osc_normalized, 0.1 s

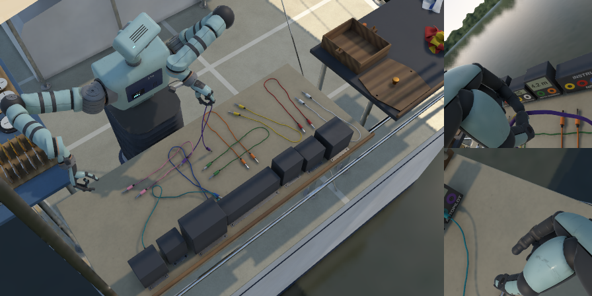R 436 -419 220, 56 66 -50, 17 -68 -71, 18, tips 13 18 105, 13 61 105, 5 37 62. L 465 110 314, 25 1 -97, -81 -55 -22, 0, tips 15 -31 91, 16 -44 92, 5 -38 53. Base. Camera 1358 -446 1628, -45 31 -84, 61 80 -3

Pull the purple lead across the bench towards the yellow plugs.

[0.000, 0.000, 0.000, 0.000, 0.000, 0.000, 0.54, 0.000, 0.000, 0.000, 0.000, 0.000, 0.000, 0.000, 0.000, 0.000, -0.011, 0.072, -0.031, -0.009, 0.023, 0.107, 0.99, 0.000, 0.000, 0.000, 0.000, 0.000, 0.000, 0.000, 0.000, 0.000, 0.000, 0.000, 0.000]
